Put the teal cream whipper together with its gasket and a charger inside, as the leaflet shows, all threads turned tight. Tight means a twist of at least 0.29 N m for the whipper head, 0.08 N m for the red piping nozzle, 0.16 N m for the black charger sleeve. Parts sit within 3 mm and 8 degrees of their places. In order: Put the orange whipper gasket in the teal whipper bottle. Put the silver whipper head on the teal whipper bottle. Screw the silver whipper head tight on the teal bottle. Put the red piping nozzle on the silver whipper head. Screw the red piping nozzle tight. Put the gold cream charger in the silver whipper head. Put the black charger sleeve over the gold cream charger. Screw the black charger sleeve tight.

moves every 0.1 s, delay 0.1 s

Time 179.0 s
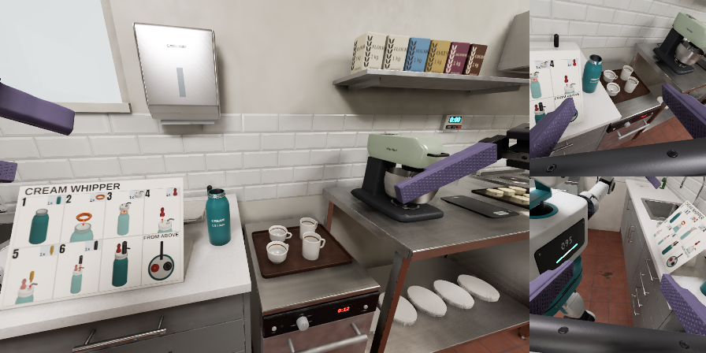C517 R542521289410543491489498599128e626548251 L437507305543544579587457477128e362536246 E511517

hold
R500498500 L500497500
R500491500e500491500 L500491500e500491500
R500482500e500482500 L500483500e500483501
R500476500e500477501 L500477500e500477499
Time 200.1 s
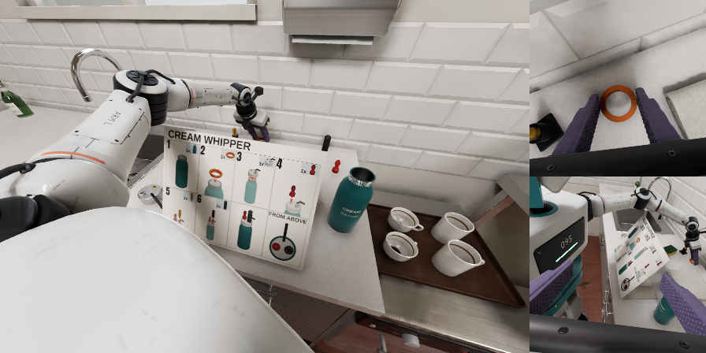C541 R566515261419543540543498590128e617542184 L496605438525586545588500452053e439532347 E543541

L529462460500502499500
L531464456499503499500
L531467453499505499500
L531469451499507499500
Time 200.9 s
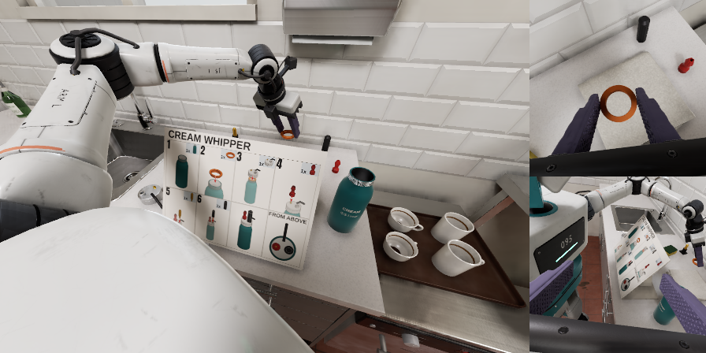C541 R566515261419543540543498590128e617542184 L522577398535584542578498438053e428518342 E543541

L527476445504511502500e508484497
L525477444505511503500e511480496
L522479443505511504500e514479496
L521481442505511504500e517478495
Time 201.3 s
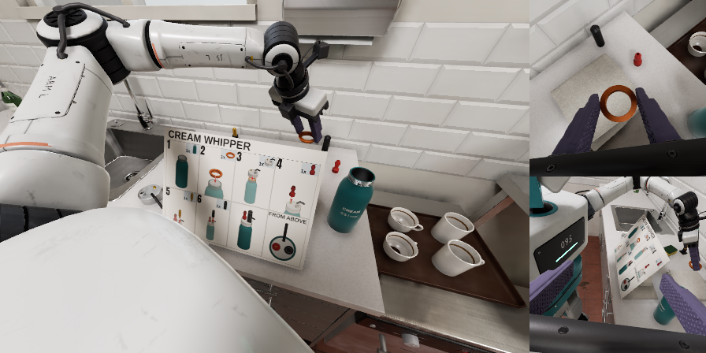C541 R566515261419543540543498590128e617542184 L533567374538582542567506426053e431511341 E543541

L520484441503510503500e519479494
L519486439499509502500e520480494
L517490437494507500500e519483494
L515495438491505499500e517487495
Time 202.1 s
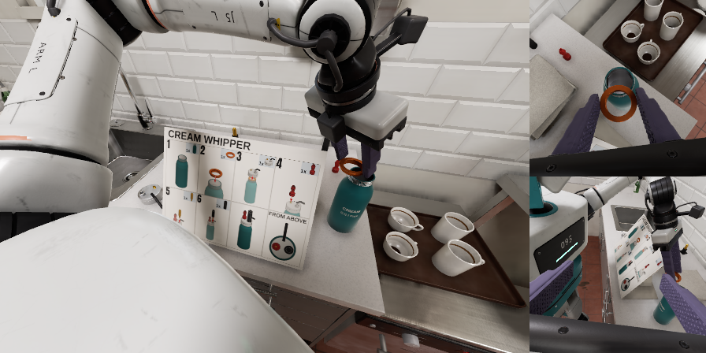C541 R566514261419543540543498590128e617542184 L545558329544586527552501415053e445497336 E543541

hold
hold
L500500500
hold
L503501502499500501500
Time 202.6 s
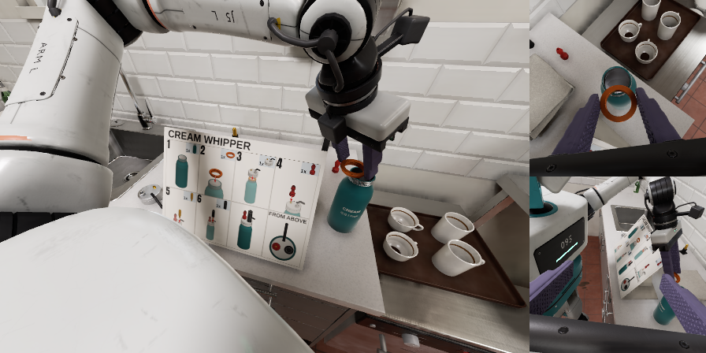C541 R566514261419543540543498590128e617542184 L545559328544586527552500415053e445497336 E543541

L508503505498500503500
L514506508496500506500
L518508511496500507500
L517509510496500507500
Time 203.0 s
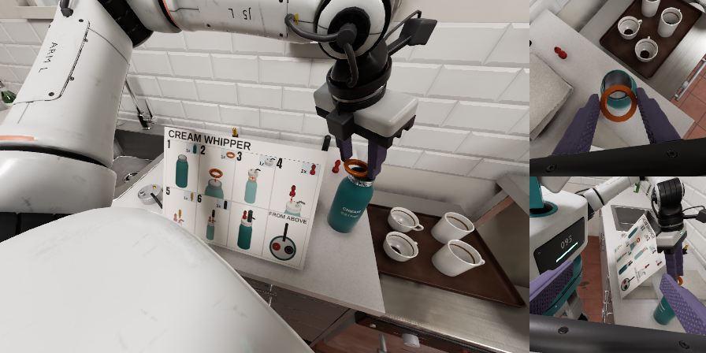C541 R566514261419543540544498590128e617542184 L549560330540589524552500415053e450497337 E543541

L513510508497500505500
L509509506498500503500
L504507503
L502505501
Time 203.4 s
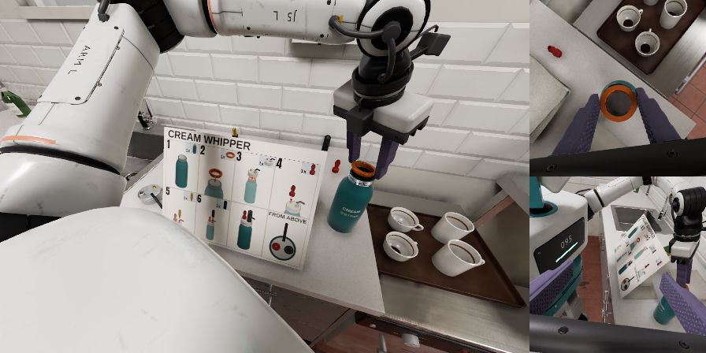C541 R566514261419543540544498590128e617542184 L555564334532593519552500415053e459499337 E543541

L502504501
L502504502501500499500
L502504502
L501503501502500496500
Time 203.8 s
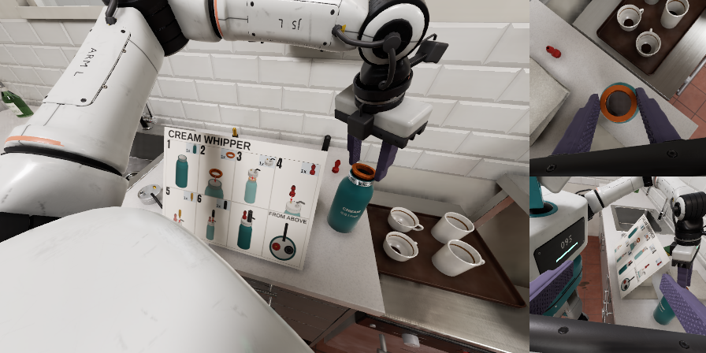C541 R566514261419543540544498590128e617542184 L556566335532593520552500415053e460500338 E543541

L501502500504500493500
L499501500505500492500
L499501499505500493500
L499501499503500495500
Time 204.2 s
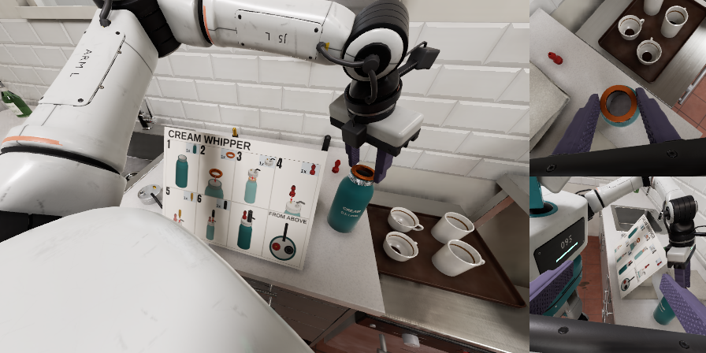C541 R566514261419543540543498590128e617542184 L556567335540588524552500415053e457500338 E543541

Le495497499
hold
hold
L500500500500500500521
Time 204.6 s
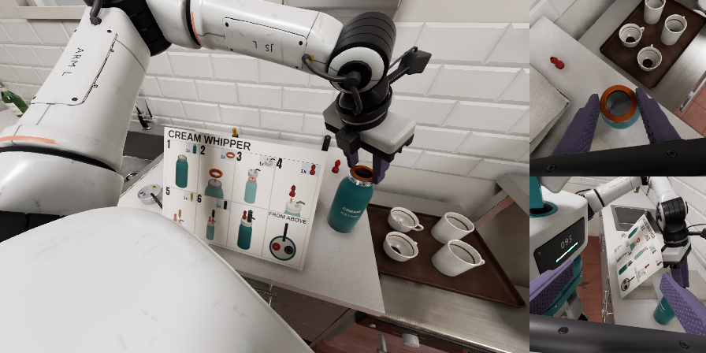C541 R566515261419543540543498590128e617542184 L556568335544586527552500415053e454500338 E543541

hold
hold
hold
hold
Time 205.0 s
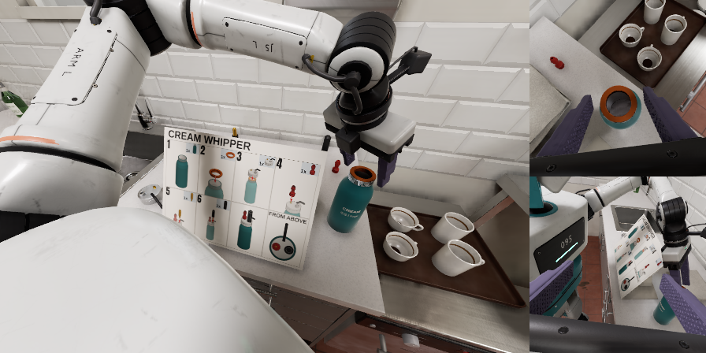C541 R566515261419543540543498590128e617542184 L556568335544586527552500415074e454500338 E543541

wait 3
L497488500500498499500
L492475501499495497503
L479465503497488491500
L465462506496481486505
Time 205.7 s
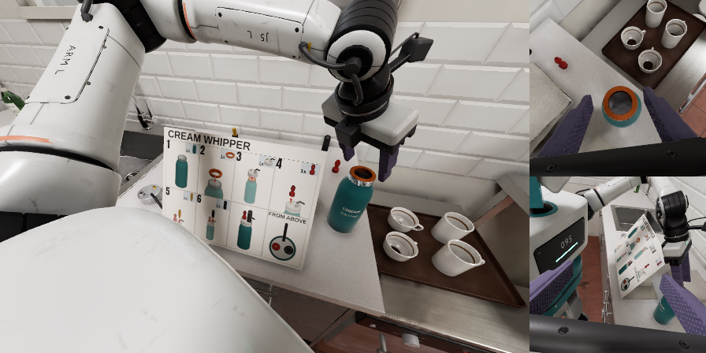C541 R566515261419543540544498590128e617542184 L554562335545585528555498417074e451498337 E543541

L456461508494477482500
L452462508492475481503
L450466508490475481500e441519489
L448470508488475481504
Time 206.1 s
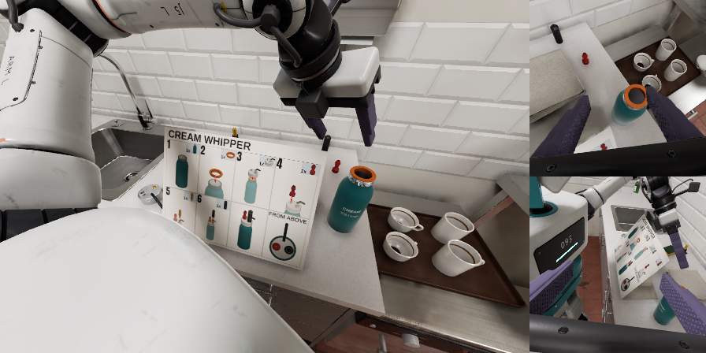C541 R566514261419543540543498590128e617542184 L536545338555575537576475439082e428502335 E543541

L444476507486474482500
L441481508484474484503e460545492
L440488509484476486500e467549491
L439494511484477489504
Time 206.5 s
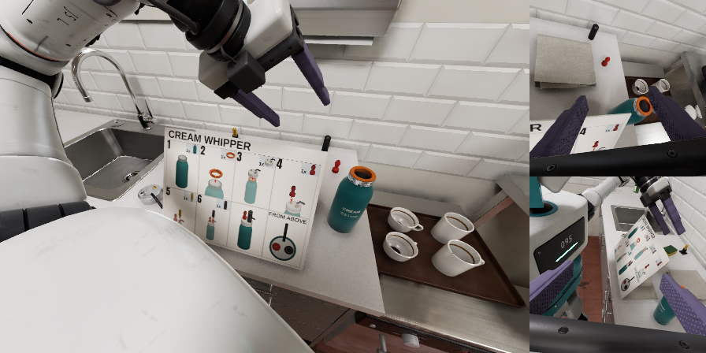C541 R566515261419543540543498590128e617542184 L512534341559567545580444478089e406518330 E543541

L438498513484478491500
L439501516485480493503
L439505518487482495500
L439508519488483496500e485531480
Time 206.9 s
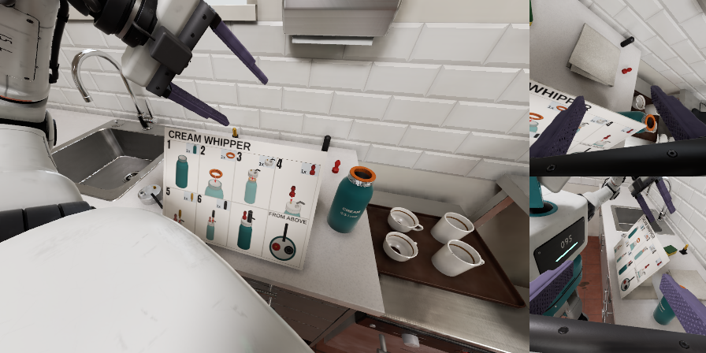C541 R566515261419543540544498590128e617542184 L486532346555568548570431517096e394538324 E543541

L440513519488483498500e485526478
L440518518487482500505e485518476
L442525516487481501500e482514469
L444533513487479502500e479508461
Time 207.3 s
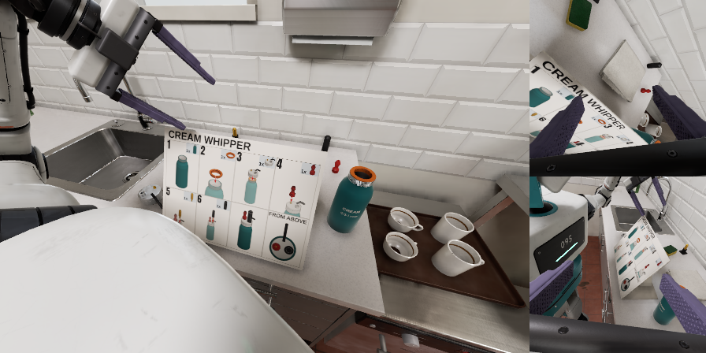C541 R566515261419543540544498590128e617542184 L460538354547574547559434546101e388550314 E543541

L448540508487478503500e478501454
L452544505487477505503e478491450
L456548502488476506500e480480446
L458551499489476507500e485478451
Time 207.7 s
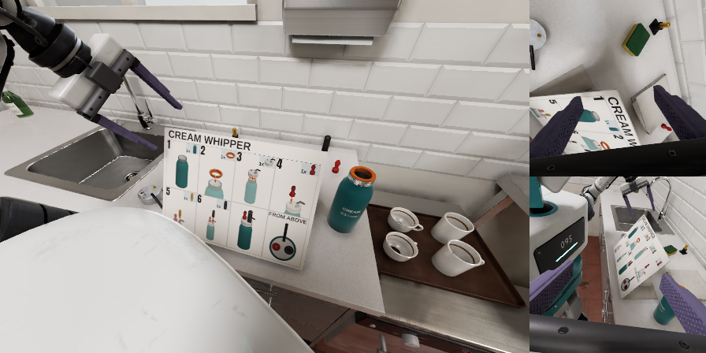C541 R566515261419543540544498590128e617542184 L437554358529585544541448575104e378551294 E543541

L461552497491476508500
L463553497492476508503
L464554497494476508500
L465551496495476508500e499495490
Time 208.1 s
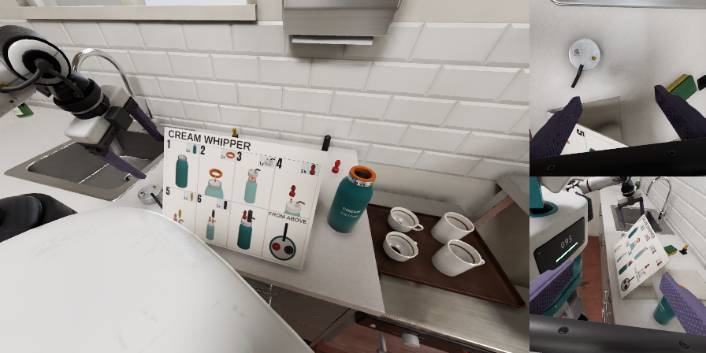C541 R566515261419543540544498590128e617542184 L419577358505593536514463592107e374544278 E543541

Re500497499 L473539496497481507500
L483525498498488505500
L492512499499494503500
hold
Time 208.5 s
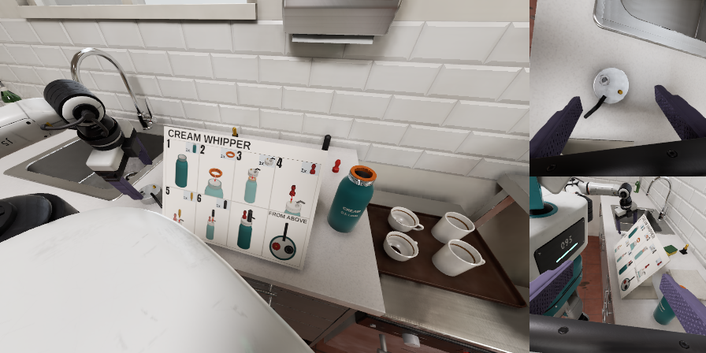C541 R566514261419543540543498590128e617541183 L408594356486594530491469595107e374541275 E543541

L500500500
hold
L500501500499500499494
L500505501495501497500
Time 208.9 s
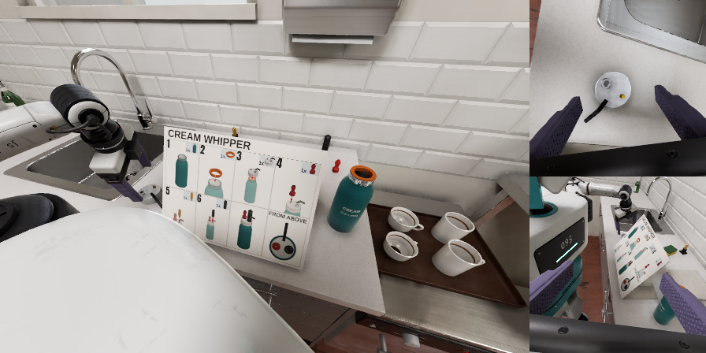C541 R566514261419543540543498590128e617541183 L407595356484594529490469595107e374541276 E543541

L499511503489501494483
L497516504484501492500
L497520504482501491491
L498524502486500493500
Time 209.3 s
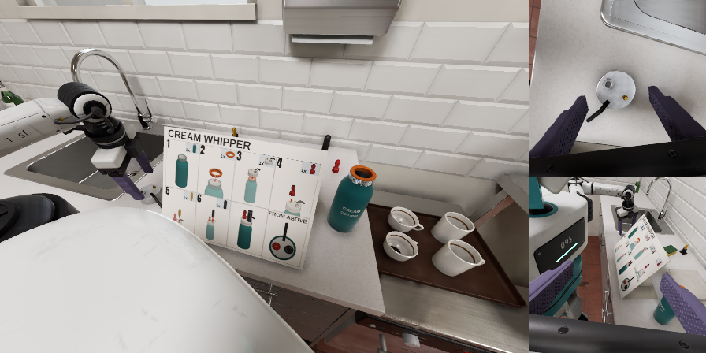C541 R566514261419543540544498590128e617541183 L406600357492599515489484598090e374540282 E543541

Re500500501 L498526501492500496500e503504513
L499521501497500498500
L500513500
L500507500
